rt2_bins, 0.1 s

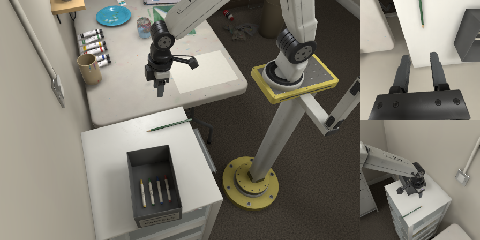R 549 -27 203, 12 0 -99, 0 100 0, 30. Camera 670 530 815, -19 -56 -81, -95 32 0

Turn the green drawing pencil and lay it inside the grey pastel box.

0 132 129 110 128 125 128 143
